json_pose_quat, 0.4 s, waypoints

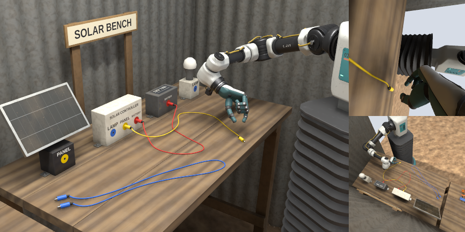R 289 -286 922, 27 71 -65, -94 35 -1, 10, tips 15 29 124, 15 65 125, 6 43 74, -10 40 66, -21 39 59. Base. Camera 1131 829 1539, -41 -82 -40, -90 44 2
{"arm": {"position": [0.289, -0.286, 0.922], "rotation": [0.344, -0.520, 0.745, 0.236], "gripper": 0.010, "thumb": [0.015, 0.029, 0.124], "index": [0.015, 0.065, 0.125], "middle": [0.006, 0.043, 0.074], "ring": [-0.010, 0.040, 0.066], "little": [-0.021, 0.039, 0.059]}, "base": [0.000, 0.000, 0.000]}

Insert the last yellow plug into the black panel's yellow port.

{"arm": {"position": [0.296, -0.281, 0.921], "rotation": [0.341, -0.520, 0.747, 0.236], "index": [0.015, 0.065, 0.126], "middle": [0.007, 0.043, 0.074], "little": [-0.022, 0.039, 0.059]}, "base": [0.001, 0.000, -0.001]}
